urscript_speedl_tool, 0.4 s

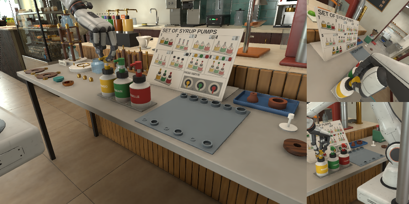R -211 166 859, 1 100 1, 90 -1 -43, 16, tips 21 48 176, 34 84 178, 9 85 178, -14 61 80, -31 60 72. Base. Camera 338, -2 41 91, 100 4 0

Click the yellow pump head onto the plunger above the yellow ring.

speedl(in_tool([0.000, 0.000, 0.000, 0.00, 0.00, 0.00]), a=5)
rq_move(213)
set_thumb([-0.003, -0.033, 0.008])
set_index([0.003, 0.022, 0.004])
set_middle([0.003, 0.022, 0.005])
set_ring([0.000, 0.000, 0.000])
set_little([0.000, 0.000, 0.000])
set_base([0.000, 0.000, 0.000])
